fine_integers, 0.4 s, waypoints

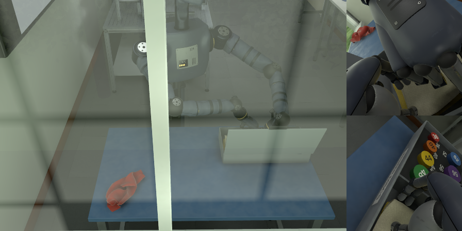R 433 214 58, -3 -8 -100, 39 92 -8, 36, tips 15 21 124, 23 72 126, 6 72 125, -10 40 66, -21 39 59. L 521 178 58, -5 -11 -99, 38 92 -12, 37, tips 15 -21 124, 24 -72 126, 6 -73 125, -10 -40 66, -22 -40 59. Base. Camera 1601 -699 1272, -74 31 -60, 39 92 -2
43318,21424,5756,-6172,-30629,1279,3628,1503,2102,12446,2341,7244,12564,586,7217,12529,-979,4027,6615,-2127,3929,5931,52061,17802,5793,-6127,-30476,1878,3655,1530,-2100,12421,2374,-7243,12569,621,-7267,12492,-989,-4044,6590,-2183,-3954,5891,0,0,0

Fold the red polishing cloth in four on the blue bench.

43227,21429,9694,-6177,-30672,805,3609,1494,2115,12446,2341,7229,12525,589,7209,12532,-981,4031,6631,-2090,3881,5864,52070,17833,9773,-6147,-30582,1272,3683,1525,-2113,12421,2374,-7265,12524,617,-7266,12488,-995,-4057,6589,-2147,-3960,5861,20,0,0
